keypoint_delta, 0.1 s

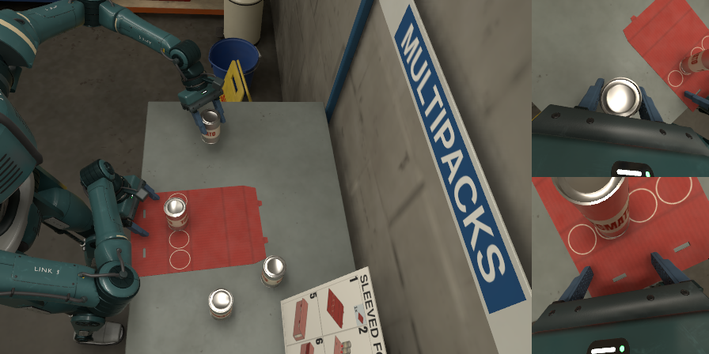R -230 1041 482, 45 89 -6, -12 0 -99, 102. L -69 923 717, 33 87 -37, -74 0 -67, 56. Base. Camera 1878, 8 86 51, 100 -9 0

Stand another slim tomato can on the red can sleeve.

R498506510504502498487502492 L500500500509499508493499493
